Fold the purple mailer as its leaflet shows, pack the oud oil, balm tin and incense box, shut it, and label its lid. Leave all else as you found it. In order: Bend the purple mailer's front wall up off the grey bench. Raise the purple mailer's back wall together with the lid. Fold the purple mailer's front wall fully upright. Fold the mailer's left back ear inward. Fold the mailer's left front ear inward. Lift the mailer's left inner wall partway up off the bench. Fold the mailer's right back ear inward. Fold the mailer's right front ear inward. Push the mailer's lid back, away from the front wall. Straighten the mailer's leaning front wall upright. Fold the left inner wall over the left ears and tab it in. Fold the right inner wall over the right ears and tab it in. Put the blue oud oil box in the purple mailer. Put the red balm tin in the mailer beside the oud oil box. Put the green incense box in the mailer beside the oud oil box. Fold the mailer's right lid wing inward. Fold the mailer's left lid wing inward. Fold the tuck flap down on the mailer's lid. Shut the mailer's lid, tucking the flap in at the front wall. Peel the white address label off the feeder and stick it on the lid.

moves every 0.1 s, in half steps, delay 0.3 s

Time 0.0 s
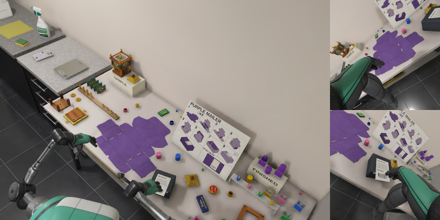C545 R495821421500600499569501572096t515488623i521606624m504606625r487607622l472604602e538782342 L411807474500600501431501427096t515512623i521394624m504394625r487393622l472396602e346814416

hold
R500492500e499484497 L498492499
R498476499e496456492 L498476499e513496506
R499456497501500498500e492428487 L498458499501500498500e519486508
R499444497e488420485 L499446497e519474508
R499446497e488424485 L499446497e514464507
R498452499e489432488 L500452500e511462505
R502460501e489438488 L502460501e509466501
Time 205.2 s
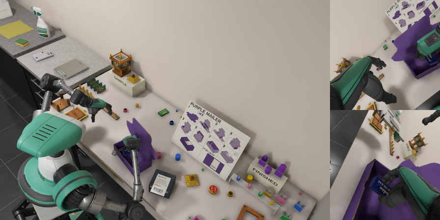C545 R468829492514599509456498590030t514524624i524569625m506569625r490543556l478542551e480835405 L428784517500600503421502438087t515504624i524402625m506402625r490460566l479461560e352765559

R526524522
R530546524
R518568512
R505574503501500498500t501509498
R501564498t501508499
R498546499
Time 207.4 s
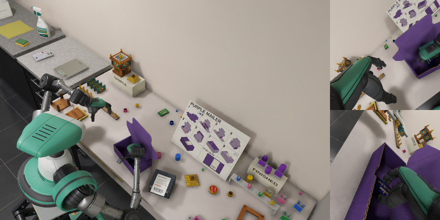C545 R472850496515598510456498590031t515523624i524569625m507569625r490543556l478542551e475842398 L426784519500600503422502437087t515504624i524402625m506402625r490460566l479461560e350766560

R500434500r500499502l500499501 L473504549500492500500
R498412499r500498504l500499504 L471504548500492500500
R509416479500508500500t501495500i500505500m500505500r500497505l500499503 L471504548500492500500
R530442443500520500500t501490500i500511500m500511500r500499506l501499505 L473506549502490501500
R547468414500530500500t501486500i500515500m500514500 L473506549502490501500e459520497
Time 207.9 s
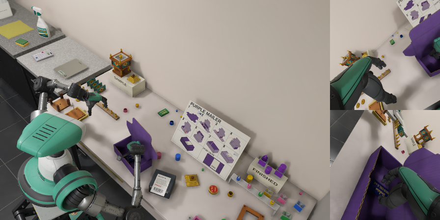C545 R473843496515599508456499590036t514521624i524572625m506572625r490543556l478541551e477840401 L419786533500600503427502432087t515504624i524402625m506402625r490460566l479461560e339773562

R552478403502534501500r500500504l500500503 L472504546502492501500
R553478405500534500500l500500502 L472504546500492500500
R557476410499534502500t500498500r500500502 L473504549500492500500
R563480415499536502500r500500501 L471506551500492500500
R570484419499536502500l501500501 L473506549500492500500
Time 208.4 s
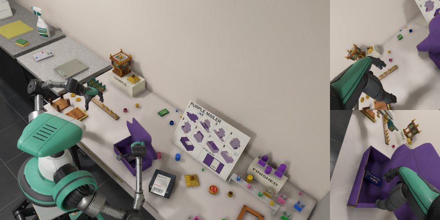C545 R479830483516598506470499595060t515509624i524585625m507585625r490541563l478540557e479834391 L412787544500600503432502427087t515504624i524402625m506402625r490460566l479461560e328779562

R580486426498534499500e480484451 L473504549500492500500
R588490436498534499500l500499501 L473504549502492501500
R596496448500534500500 L471506551502492501500
R601502459499534502500 L473506549500492500500
R605506468498534499500 L473504549500490500500
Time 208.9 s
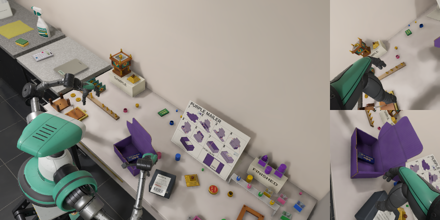C545 R495825461516599502501498600067t515506624i524588625m507587625r490540566l479540559e474828372 L405789557500600502437502422087t515504624i524402625m506402625r490460566l479461560e320785561

R607510475498536499500l501500500 L473504549500490500500
R610514482500536500500 L473506549500492500500
R611516487500534500500 L473506549500492500500
R611516492501534498500 L473506549502492501500
R610518493499534497500 L473504549502492501500
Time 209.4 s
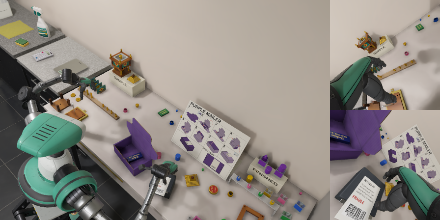C545 R524825449515599496533499594067t515506624i524588625m507587625r490540566l478539560e474825370 L397790571500600502444501417087t515504624i524402625m506402625r490460566l479461560e314790558

R608520497499536497500 L473504549500492500500
R609520498498536499500 L471504551500492500500
R610520501500534500500 L471506551500492500500
R610520503501534498500 L473506549502492501500
R610522503499534497500 L473506549502492501500
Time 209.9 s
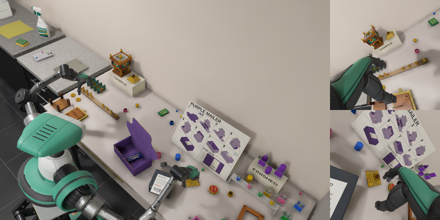C545 R552829446513599491561499579067t515506624i524588625m507587625r490540566l479539560e480823380 L390791584499600502450501413087t515504624i524402625m506402625r490460566l479461560e309793556

R610522503499534497500 L473504549500492500500
R586516504499528497500 L477504538500492500500
R543508504498514496500 L488502518
hold
L499498497
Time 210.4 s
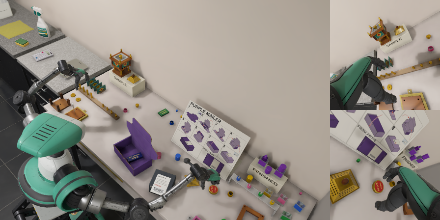C545 R580835445508599489582500557067t515506624i524588625m507587625r490540566l479539560e487816400 L383793596499600502457501410087t515504624i524402625m506402625r490460566l479461560e307795555

hold
hold
R501500503
R501500503
R501498503 L501498498
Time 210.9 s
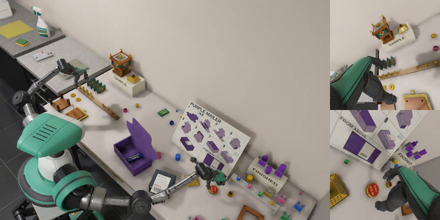C545 R585836445509599487585499552067t515506624i524588625m507587625r490540566l479539560e488813405 L381793599499600502459501409087t515504624i524402625m506402625r490460566l479461560e306796555

hold
hold
L500500500
R500504500m500501500
R504522498
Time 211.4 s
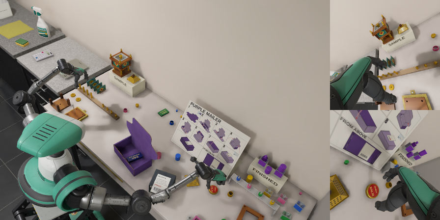C545 R585836446509599487585499552067t515506624i524588625m507587625r490540566l479539560e488813406 L382793599498600502458501409087t515504624i524402625m506402625r490460566l479461560e306795555

R507540497501502498500
R504552498
R501550498
R500542500
R500530500
R500520500
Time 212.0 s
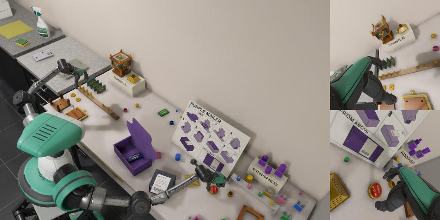C545 R586843446510599487586498552067t515506624i524588625m507588625r490540566l479539560e487816405 L382793599498600502458501409087t515504624i524402625m506402625r490460566l479461560e306795555

R500514500
R500510500
R500508500
R498508499
Rt500503500i500497500m500497500
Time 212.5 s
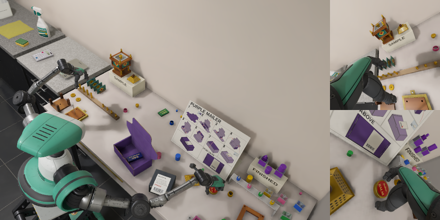C545 R586851446510599487586498552067t515506624i524588625m507588625r490540566l479539560e487820405 L382793599498600502458501409087t515504624i524402625m506402625r490460566l479461560e306795555

R501504498t501508500i500491500m500492500
R501500498t501512500i500488500m500488500
Rt501512500i500489500m500488500
Rt501509500i500495500m500495500
R501502498t501500500i500499500m500500499
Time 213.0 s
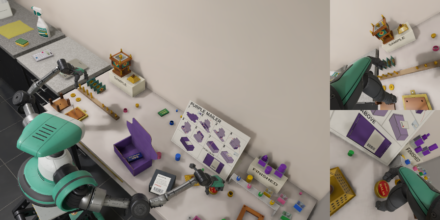C545 R586851446509599487586498552062t514507624i524584625m506585625r490540566l479539560e486820405 L381793599499600502458501409087t515504624i524402625m506402625r490460566l479461560e306795555

Rt501505499i499498499m500499499r500500499l500500499
Rt501509499i499495499m500496499r500500497l500500497
R500502500t500511499i499494499m500495499l501500497
R500498500t500512499i500493500m500494499r500500497
R500488500r500500497l501501497
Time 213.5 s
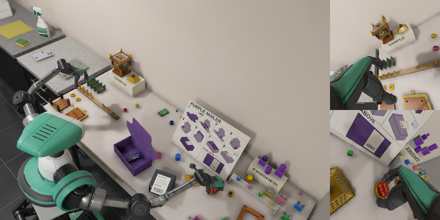C545 R586851445510599487586498552048t515514625i524577626m507577625r490540566l479539560e486820405 L381793599499600502458501409087t515504624i524402625m506402625r490460566l479461560e306795555

R501472498t501512498
R500446500r500500497l500500498
R492428497r500500497l500500498
R461432486
R428446472
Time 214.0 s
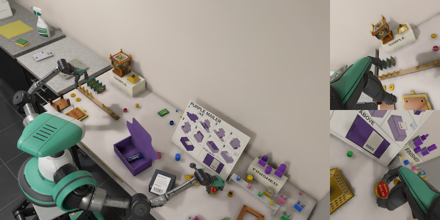C545 R586849445510599487586498552046t515515624i524576626m507576625r490540561l479540555e487819405 L382793599498600502458501409087t515504624i524402625m506402625r490460566l479461560e306795555

R407456467t501512499r500501498l500501498
R399456472
R398458481
R396460487r499501499l500501499
R396460494
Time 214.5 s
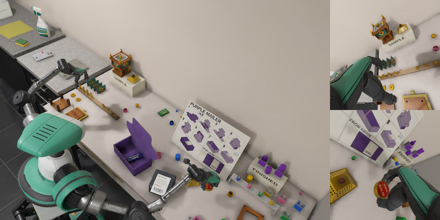C545 R574834441511599488586497551046t515515624i524576626m507576625r490540558l479540552e485821393 L382793599498600502458501409087t515504624i524402625m506402625r490460566l479461560e306795555

R396462498e481490449
R396464506i499493499r500502500
R394466512
R395470522
R395474529e500488493
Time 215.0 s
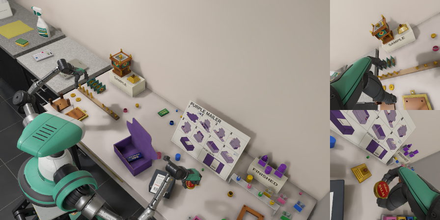C545 R548823438511599488586497551046t515515624i524576626m507576625r490542556l478541551e479822376 L382793599498600502458501409087t515504624i524402625m506402625r490460566l479461560e306795555

R396478537501498503500e504468491
R399484544e508456491
R400490549e514458507
R403496556e521466526
R407502561e526472541
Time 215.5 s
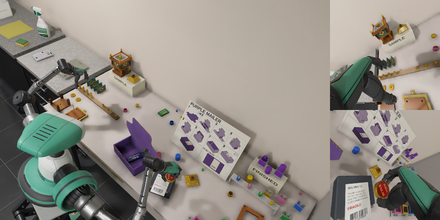C545 R522816444511599488585497552046t515515624i524576626m507576625r490543556l478541551e477818371 L382793599498600502458501409087t515504624i524402625m506402625r490460566l479461560e306795555

R411510566e530476553
R414518568e529476565
R419524571e529474569
R423530574e525470574
R427538574e521470576
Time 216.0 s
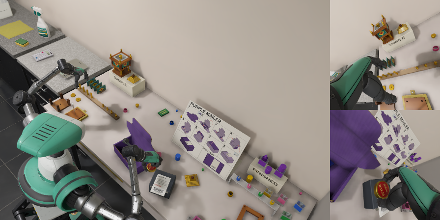C545 R497816458510599488585498552046t515515624i524576626m507576625r490543556l478541551e483810378 L382793599498600502459501409087t515504624i524402625m506402625r490460566l479461560e306795555

R433546573e515468575
R442548567e510468572
R463532542e505478547
hold
hold
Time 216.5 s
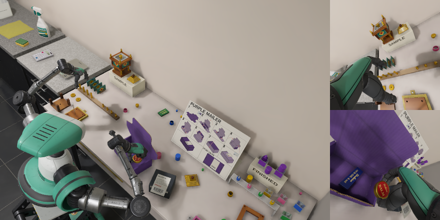C545 R478824477510599487585498552046t515515624i524576626m507576625r490543556l478541551e489803397 L382793599498600502458501409087t515504624i524402625m506402625r490460566l479461560e306795555

hold
hold
hold
R510510507
R529524514499498502500
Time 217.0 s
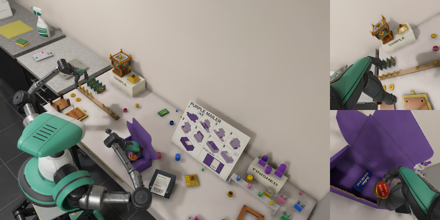C545 R473829482510599488585498552046t515515624i524576626m507576625r490543556l478541551e489800403 L382793599498600502458501409087t515504624i524402625m506402625r490460566l479461560e307796555

R532546516
R521568509
R506576502
R500564500
R498546499
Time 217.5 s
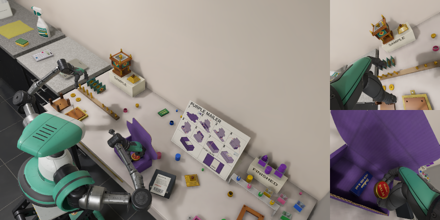C545 R477833485509599487585499553046t515515624i524576626m507576625r490543556l478541551e489802402 L382793599499600502458501409087t515504624i524402625m506402625r490460566l479461560e306796555

R500532500
R500522500
R500516500
R498512499
R498508499
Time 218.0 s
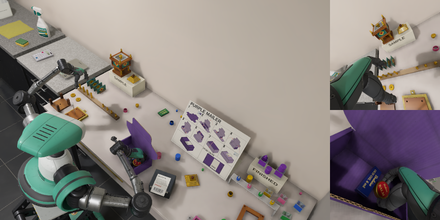C545 R478848485509599487585499553046t515515624i524576626m507576625r490543556l478541551e489809400 L382793599499600502458501409087t515504624i524402625m506402625r490460566l479461560e306796555

R498510499
hold
hold
R501498498t501506500i500497500m500498500
R501498498497500501500t501500500i501500500m500499500
Rt500499500i500501500m500501500
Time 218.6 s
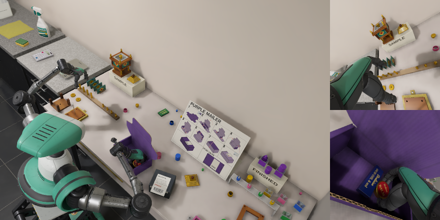C545 R478850485510599488585498553046t514515624i524576626m507576625r490543556l478541551e488810400 L381793599499600502458501409087t515504624i524402625m506402625r490460566l479461560e306796555

R498494499t500499500i500502500m500502500
R498476499t500499500i499503500m500503500
R500450500t500498500i500503500m500503500
R500422500t500497500i500504500m500504500r500499501l500500501
R498404496500496500500t500499500r500498503l500499503e504448505
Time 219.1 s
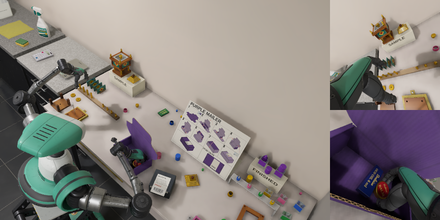C545 R478850485509599487585499553050t515513624i524578626m507577625r490543556l478541551e488810400 L382793599498600502458501409087t515504624i524402625m506402625r490460566l479461560e307796555

R498404482502486504500r500499503l501497504e499436468
R497412465504474508500r500498506l501498505
R495418456508468510500r500499505l500499503
R497426457508468510500r500500504l500500502
R499452473506478506500r500500502l500500502
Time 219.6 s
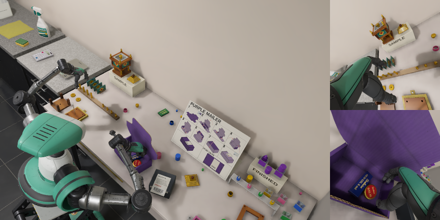C545 R478831484509599488583499556056t515511624i524582626m507582625r490542559l478540553e489800399 L382793599498600502458501409087t515504624i524402625m506402625r490460566l479461560e307796555

Rr500500502
Rl501500502
hold
Rr500500501
Rl500500501
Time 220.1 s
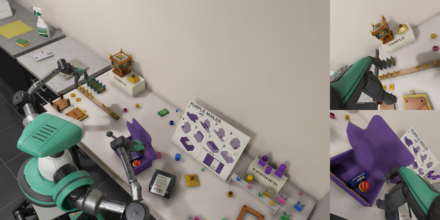C545 R477816476505600495569500572056t515511624i524582626m507582625r490541564l478539558e486796385 L382793599499600502458501409087t515504624i524402625m506402625r490460566l479461560e306795555

R499500497
hold
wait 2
B500499496
B500497486
R501500498 B500493470
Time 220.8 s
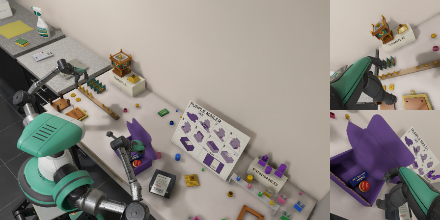C545 R477817476505600495569500572056t515511624i524582626m507582625r490541566l479539560e486796385 L382793599498600502458501409087t515504624i524402625m506402625r490460566l479461560e306796555

B500490455
B501487442
B501485433
B500483427
B500483425
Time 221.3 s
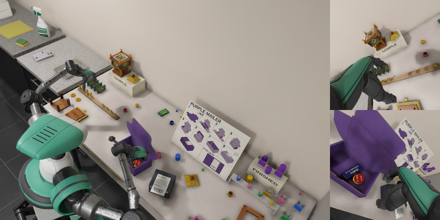C545 R482817463505600494576500565056t515511624i524582626m507582625r490541566l479539560e483796374 L399793594499600502450501413087t515504624i524402625m506402625r490460566l479461560e317796557

B500484428
B500485434
B500487445
B500490458
B500494473
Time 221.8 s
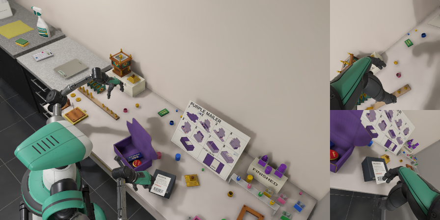C545 R490817426503600493590500544056t515511624i524582626m507582625r490541566l479539560e468796340 L442793574499600503430501429087t515504624i524402625m506402625r490460566l479461560e353795559

hold
hold
hold
hold
hold
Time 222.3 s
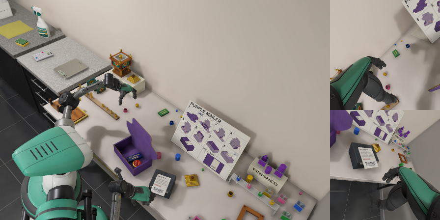C545 R489817409502600493594500533056t515511624i524582626m507582625r490541566l479539560e456796324 L459793562499600503422501437087t515504624i524402625m506402625r490460566l479461560e372795556

hold
hold
hold
L531522518
L565546533
L582560542
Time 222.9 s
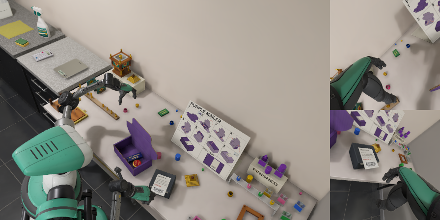C545 R489817410502600493594500534056t515511624i524582626m507582625r490541566l479539560e456796324 L458793562500600503422501437087t515504624i524402625m506402625r490460566l479461560e371795556

L582558542
L580556543
L580558543
L580558543
L582558542501502498500
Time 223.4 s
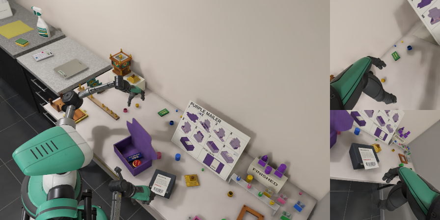C545 R490817410502600493594500534056t515511624i524582626m507582625r490541566l479539560e456796324 L473804570499600502422500437087t515504624i524402625m506402625r490460566l479461560e378794557

L582556542e560496492
L581556544502500497500e565496488
L581556544
L580558543
L582556542
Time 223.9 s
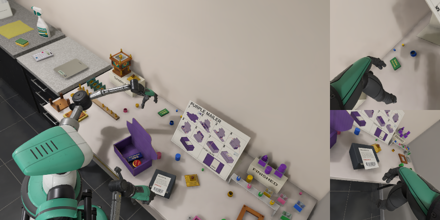C545 R489817410502600493594500534056t515511624i524582626m507582625r490541566l479539560e456796324 L494818581499600502422500438087t515504624i524402625m506402625r490460566l479461560e393794556

L578552542
L550534526
hold
L502498501
hold
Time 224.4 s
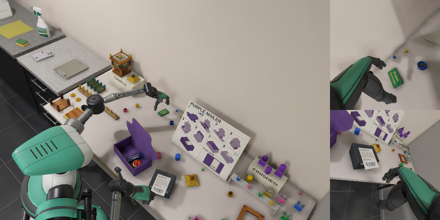C545 R489817410502600493594500534056t515511624i524582626m507582625r490541566l479539560e456796324 L514833592499600502422500438087t515504624i524402625m506402625r490460566l479461560e415795549

L500502500t500499500
L504520501501502498500m500501500
L509538501
L507550500
L503550499
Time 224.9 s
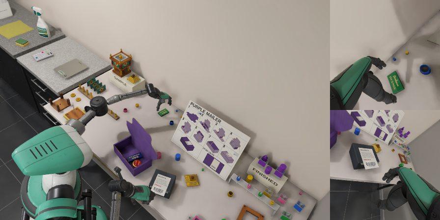C545 R489816410502600493594500534056t515511624i524582626m507582625r490541566l479539560e456796324 L516835593500600502422501438087t515504624i524402625m506402625r490460566l479461560e418796547

L498542499
L497530501
L500520500
L500514500
L500508500
